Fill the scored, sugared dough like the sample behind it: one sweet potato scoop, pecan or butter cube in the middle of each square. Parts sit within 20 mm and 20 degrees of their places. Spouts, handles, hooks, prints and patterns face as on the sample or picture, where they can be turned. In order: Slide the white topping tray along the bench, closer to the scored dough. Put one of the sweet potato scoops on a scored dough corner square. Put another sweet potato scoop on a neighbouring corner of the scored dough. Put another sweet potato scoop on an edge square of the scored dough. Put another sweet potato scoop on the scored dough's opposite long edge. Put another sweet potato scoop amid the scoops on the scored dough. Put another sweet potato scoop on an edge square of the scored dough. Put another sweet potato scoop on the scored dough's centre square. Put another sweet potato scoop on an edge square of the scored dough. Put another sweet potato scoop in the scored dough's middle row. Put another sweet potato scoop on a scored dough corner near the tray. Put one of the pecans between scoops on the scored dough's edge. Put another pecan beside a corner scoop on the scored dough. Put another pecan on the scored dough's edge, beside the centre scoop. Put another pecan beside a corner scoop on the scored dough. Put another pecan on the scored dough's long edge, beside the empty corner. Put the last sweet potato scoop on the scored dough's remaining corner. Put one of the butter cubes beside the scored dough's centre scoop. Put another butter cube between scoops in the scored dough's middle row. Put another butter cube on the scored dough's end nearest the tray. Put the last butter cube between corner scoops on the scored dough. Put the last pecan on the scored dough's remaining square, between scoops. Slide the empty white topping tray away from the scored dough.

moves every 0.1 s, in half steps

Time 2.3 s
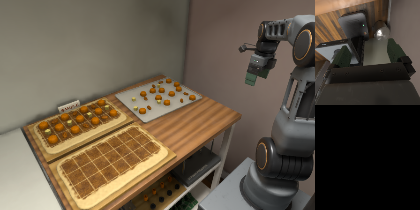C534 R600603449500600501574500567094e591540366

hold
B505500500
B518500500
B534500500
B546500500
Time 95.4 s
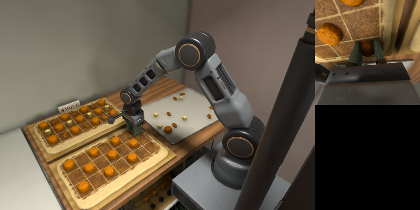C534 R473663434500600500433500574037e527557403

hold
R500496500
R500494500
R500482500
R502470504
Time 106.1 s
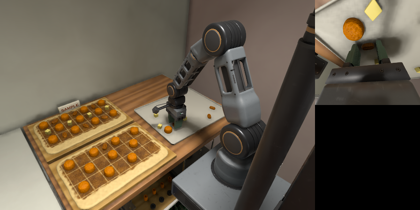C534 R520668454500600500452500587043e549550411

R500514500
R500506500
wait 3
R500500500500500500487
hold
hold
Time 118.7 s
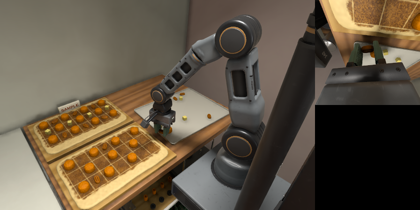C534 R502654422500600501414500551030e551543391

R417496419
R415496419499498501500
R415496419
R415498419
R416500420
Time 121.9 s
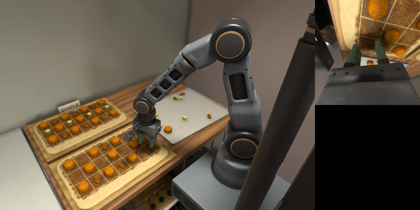C534 R492653408501600503409500542039e547543387

R584502572504490498500
R582504570504490498500
R581504572503492497500
R581502574503492497500
R582502573504492498500
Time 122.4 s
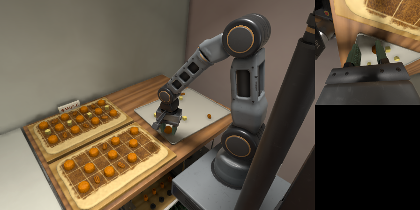C534 R512654425502600505407500536039e557541389

R584502572504492498500
R581502572504492498500
R582504573504492498500
R582504573504492498500
R582502573503490497500
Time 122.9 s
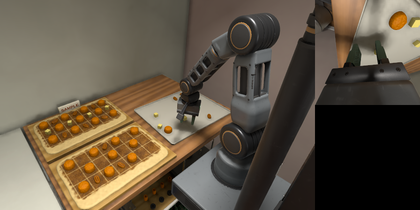C534 R536654446502600508404499528039e562541393

R581502574503490497500
R581504574504492498500
R581506574504492498500
R580506570504492498500
R571512565504494498500
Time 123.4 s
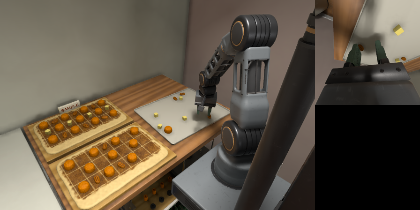C534 R558655465502599511402500520039e566544404

R559520554503494500500
R539526537
R522526521501498499500
R509516508
hold
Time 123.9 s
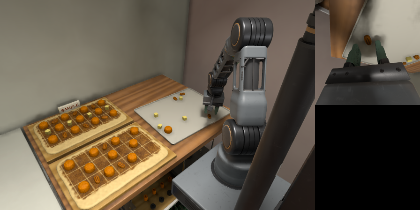C534 R567661474502599512401500517039e568547413

hold
hold
R497528503500494500477
R497550503500488500500
R497542503
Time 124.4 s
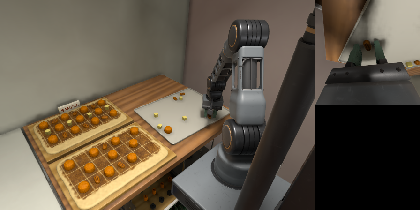C534 R567667474501599512401500512030e568550417

R500518500
R500504500
R500502500
hold
hold
R500488500
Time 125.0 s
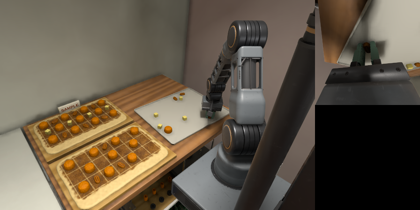C534 R567668474501599512401500512017e568551419

R497470497
R481454488500502500500
R461450477500504500500
R434460465500506500500
R414476451500508500500
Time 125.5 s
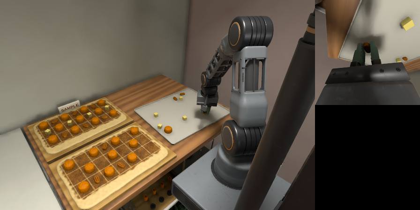C534 R556657468502599512401500515017e566545408

R404488444500510500500
R402494443500510500500
R402496443500510500500
R402496443499510501500
R401496442499510501500
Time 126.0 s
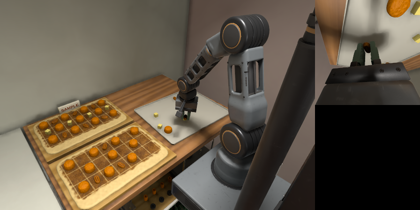C534 R533656454503599512403500523017e558543400

R402496443499510501500
R401496444499510501500
R401498444500510500500
R400498443500510500500
R400498443499510501500
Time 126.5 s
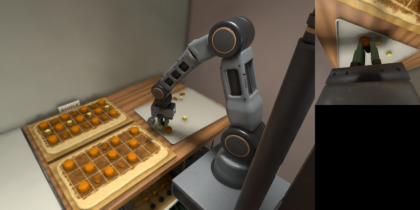C534 R504655438505599512406501533017e549544396

R400498443499510501500
R400498443499510501500
R400496443499510501500
R401496444500510503500
R401498444501508501500
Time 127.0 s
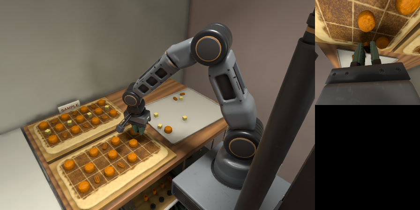C534 R478653422505599512409500541017e536549393

R400498443500508500500
R400498443499510501500
R402498443499510501500
R402498443500510500500
R400498443500510500500
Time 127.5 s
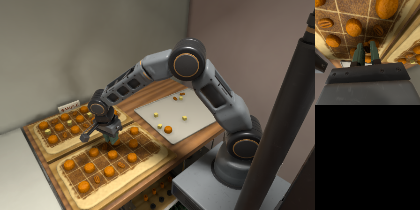C534 R451652407507599511413500549017e520558389

R401498444499510501500
R404502444499510501500
R411512448499508501500
R423526457501508501500
R450538474
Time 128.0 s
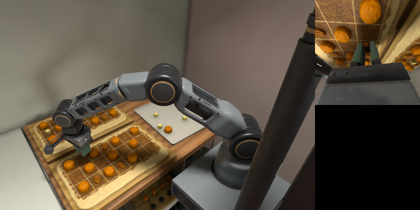C534 R428656393507599511417500556017e504575384

R476542488499502501500
R493534496
R499524499
R500516500
R500510503
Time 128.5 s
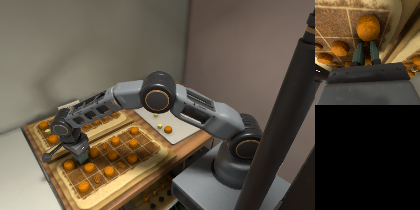C534 R426663392507599510418500557017e501581383

hold
R501502501
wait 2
R500500500500500500509
hold
R500498500
hold
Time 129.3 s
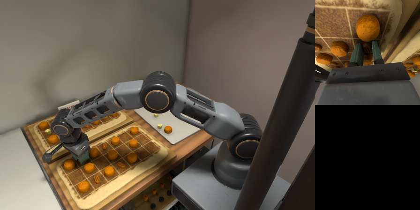C534 R426663392507599510418500557026e501581383

R500496500
R501494501
R501480501
R504464507
R520454528501504499500
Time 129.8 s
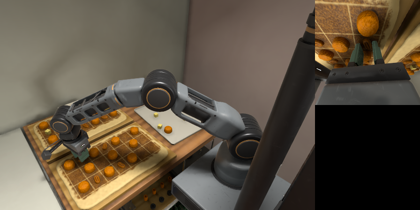C534 R427659393507599510417500556026e502579383

R542454551501508499500
R560468574503510497500
R569484585503512497500
R571496587503512497500
R571500587503512497500
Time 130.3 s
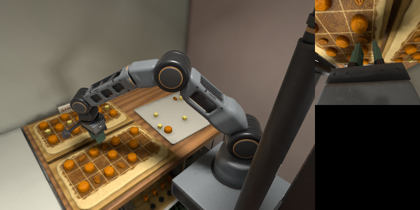C534 R442652412509599511423500564026e512566391

R571502587503512497500
R571502587503512497500
R573500589503512497500
R573500589503512497500
R571502587503512497500
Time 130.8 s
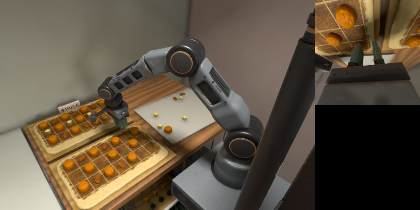C534 R459652433512598512430500572026e521560401

R571502587503512497500
R571502587504512496500
R571502587504512496500
R571502587503510497500
R571500587503510497500
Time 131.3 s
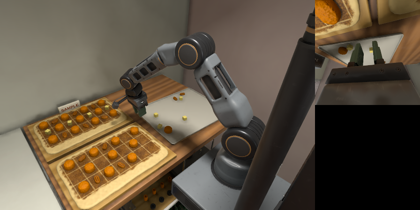C534 R481653459517598513439500579026e529559410

R571500587503512497500
R571502587503512497500
R573502589503512497500
R571502587503512497500
R570502589503512497500
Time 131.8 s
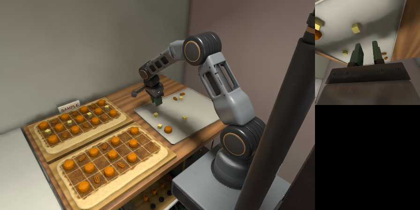C534 R500653483520597513448500586026e536561421

R571504587501512496500
R571502587501512496500
R571502587504512496500
R571502587504512496500
R571502587503512497500
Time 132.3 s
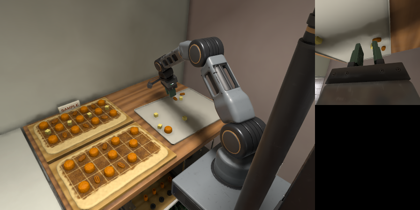C534 R519654507525596512458500591026e542569434

R571504587501512496500
R570506586501512496500
R563512576503510497500
R552518564503508497500
R534524543501506499500
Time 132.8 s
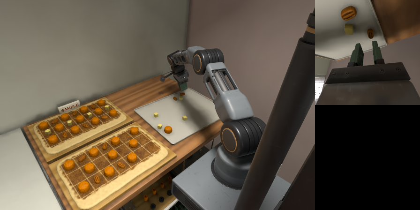C534 R537656528529595510468500595026e548584446

R518526525
R507516510
R501506501501500499500
hold
hold
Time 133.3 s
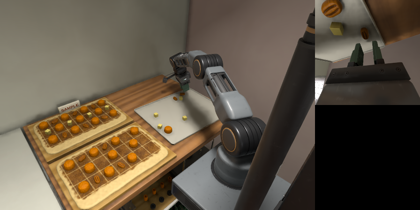C534 R540660531530595510469500595026e549589449

R499510499500496500500
R498522496500494500500
R500530497500494500500
R500528500
R500520500
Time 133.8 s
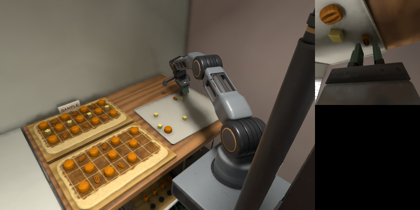C534 R539665530529595511466500594026e548590449

R500512500
hold
R500502500
hold
hold
R500500500500500500490
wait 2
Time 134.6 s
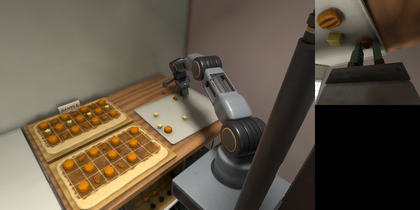C534 R539667530529595511466500594026e548591449

hold
hold
hold
R500496500
R500484500
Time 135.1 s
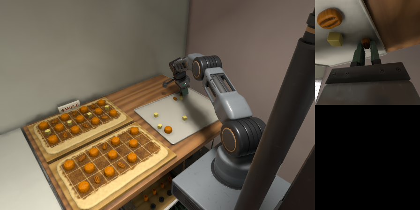C534 R539667530529595511466500594017e548591449

R498470496
R492458479500502500500
R482452458
R471460431500504500500
R464474408500506500500
